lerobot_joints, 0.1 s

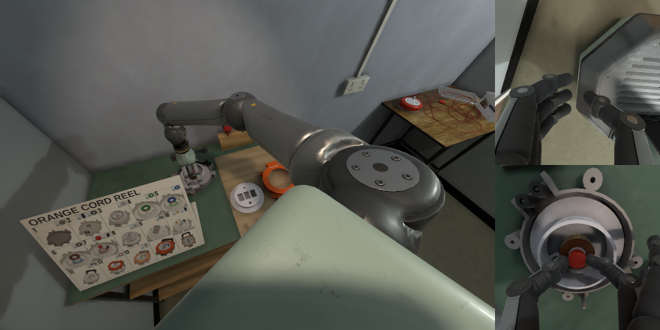R joints 76 22 -96 50 -74 -3 -37, 642 -233 858, -1 -2 -100, -91 42 0, 20, tips 0 -20 145, 23 89 139, 0 17 146, -23 88 139. L joints 19 25 -127 49 0 -18 -146, 121 284 435, 1 -1 -100, 1 -100 1, 13, tips 0 17 145, 23 -15 147, 0 -15 147, -23 -15 147. Torso joints 818. Base. Head -46 52. Camera 107 -54 1538, 43 -44 -79, -72 -70 0
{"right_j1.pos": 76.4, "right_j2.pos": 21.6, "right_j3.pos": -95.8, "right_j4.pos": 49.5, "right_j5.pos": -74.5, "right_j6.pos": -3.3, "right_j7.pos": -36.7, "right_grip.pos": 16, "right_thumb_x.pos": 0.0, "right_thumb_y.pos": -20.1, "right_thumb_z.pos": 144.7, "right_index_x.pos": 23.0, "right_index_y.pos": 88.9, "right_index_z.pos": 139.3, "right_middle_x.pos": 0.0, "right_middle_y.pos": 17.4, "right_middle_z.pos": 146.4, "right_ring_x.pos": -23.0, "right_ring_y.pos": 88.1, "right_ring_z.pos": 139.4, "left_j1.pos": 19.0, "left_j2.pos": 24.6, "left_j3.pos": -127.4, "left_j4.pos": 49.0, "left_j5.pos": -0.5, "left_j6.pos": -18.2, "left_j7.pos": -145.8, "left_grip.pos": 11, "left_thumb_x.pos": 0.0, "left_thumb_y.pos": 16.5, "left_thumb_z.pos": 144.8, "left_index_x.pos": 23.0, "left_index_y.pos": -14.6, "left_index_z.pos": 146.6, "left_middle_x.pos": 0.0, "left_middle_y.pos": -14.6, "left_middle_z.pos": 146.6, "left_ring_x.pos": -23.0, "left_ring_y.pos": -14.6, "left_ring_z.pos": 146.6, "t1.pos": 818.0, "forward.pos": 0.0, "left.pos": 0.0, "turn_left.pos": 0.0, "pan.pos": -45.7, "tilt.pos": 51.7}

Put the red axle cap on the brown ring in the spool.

{"right_j1.pos": 76.2, "right_j2.pos": 21.5, "right_j3.pos": -95.8, "right_j4.pos": 49.4, "right_j5.pos": -74.3, "right_j6.pos": -3.3, "right_j7.pos": -36.8, "right_grip.pos": 4, "right_thumb_x.pos": 0.0, "right_thumb_y.pos": -16.1, "right_thumb_z.pos": 143.6, "right_index_x.pos": 23.0, "right_index_y.pos": 89.0, "right_index_z.pos": 139.3, "right_middle_x.pos": 0.0, "right_middle_y.pos": 11.5, "right_middle_z.pos": 144.4, "right_ring_x.pos": -23.0, "right_ring_y.pos": 88.2, "right_ring_z.pos": 139.3, "left_j1.pos": 19.0, "left_j2.pos": 24.6, "left_j3.pos": -127.4, "left_j4.pos": 49.0, "left_j5.pos": -0.5, "left_j6.pos": -18.2, "left_j7.pos": -145.8, "left_grip.pos": 11, "left_thumb_x.pos": 0.0, "left_thumb_y.pos": 16.9, "left_thumb_z.pos": 144.9, "left_index_x.pos": 23.0, "left_index_y.pos": -15.4, "left_index_z.pos": 146.6, "left_middle_x.pos": 0.0, "left_middle_y.pos": -15.4, "left_middle_z.pos": 146.6, "left_ring_x.pos": -23.0, "left_ring_y.pos": -15.4, "left_ring_z.pos": 146.6, "t1.pos": 818.0, "forward.pos": 0.1, "left.pos": -0.1, "turn_left.pos": 0.0, "pan.pos": -45.7, "tilt.pos": 51.7}
